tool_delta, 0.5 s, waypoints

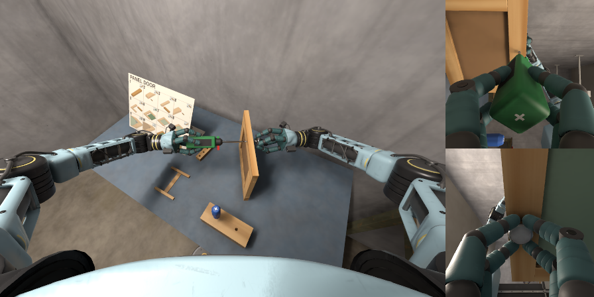R 139 479 366, -100 0 -6, 0 100 0, 2, tips 19 -7 130, 19 11 129, -19 11 130, -19 -8 130. L -91 479 362, 100 0 1, 0 -100 0, 18, tips 19 17 130, 19 -18 130, -19 -18 130, -19 18 130. Base. Head 0 55. Camera 719, 0 82 57, 100 0 0

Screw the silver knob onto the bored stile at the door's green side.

R499500502500500500498t499509496i503485493m503485493r503515492 L500500502500500500485t499476489i503538476m503539475r503461474 B500500500 E501500
